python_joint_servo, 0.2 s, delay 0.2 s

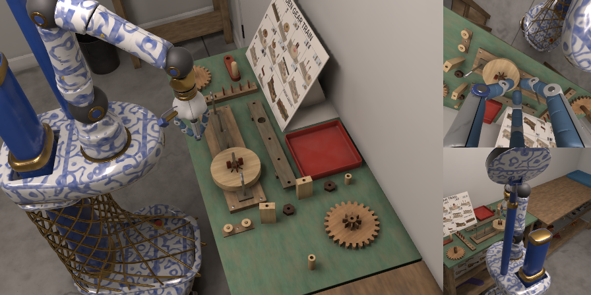R joints -32 -3 -52 124 -3 58 -119, 356 -119 1049, 1 0 -100, -17 98 0, 14, tips 0 -15 147, 13 7 146, -13 8 147. Torso joints 543. Base. Camera 488 -1097 2092, -5 66 -75, 99 -8 -13
arm.servo_j([-0.552, -0.056, -0.909, 2.165, -0.047, 1.005, -2.075])
arm.gripper.move(0.014)
arm.move_thumb(0.000, -0.015, 0.147)
arm.move_index(0.013, 0.007, 0.146)
arm.move_middle(-0.013, 0.008, 0.147)
torso.move(0.543)
base.move(0.000, 0.000, 0.000)

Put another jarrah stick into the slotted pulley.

arm.servo_j([-0.670, -0.073, -0.703, 2.146, -0.050, 1.056, -1.752])
arm.move_index(0.013, 0.007, 0.147)
arm.move_middle(-0.013, 0.007, 0.147)
